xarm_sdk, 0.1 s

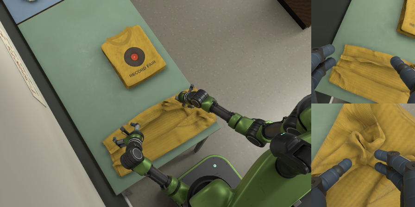R 532 -103 866, 6 -9 -99, -85 -53 0, 36, tips 0 -27 146, 12 26 146, -12 26 147. L 527 289 1152, 61 11 -79, 18 -98 0, 89, tips 0 54 146, 12 -52 147, -12 -52 147. Base. Camera 155 356 2715, 24 -16 -96, -59 -81 -1
right.set_servo_cartesian([532.3, -103.2, 865.9, 179.9, -6.2, -57.9])
right.set_gripper_position(240)
right.move_thumb(0.0, -26.9, 145.7)
right.move_index(11.5, 25.9, 146.5)
right.move_middle(-11.5, 25.8, 146.7)
left.set_servo_cartesian([526.8, 289.5, 1151.6, -179.9, -38.1, 10.3])
left.set_gripper_position(599)
left.move_thumb(0.0, 53.5, 145.8)
left.move_index(11.5, -52.3, 146.8)
left.move_middle(-11.5, -52.4, 146.8)
base.move(0.0, 0.0, 0.0)

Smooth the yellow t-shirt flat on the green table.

right.set_servo_cartesian([532.5, -103.2, 864.6, 180.0, -6.2, -57.8])
right.set_gripper_position(243)
right.move_thumb(0.0, -27.6, 144.9)
right.move_index(11.5, 25.7, 146.5)
right.move_middle(-11.5, 25.6, 146.4)
left.set_servo_cartesian([527.0, 289.5, 1151.6, -179.9, -38.1, 10.3])
left.move_thumb(0.0, 53.8, 145.7)
left.move_index(11.5, -53.1, 146.6)
left.move_middle(-11.5, -52.7, 146.7)
base.move(0.1, 0.0, 0.0)
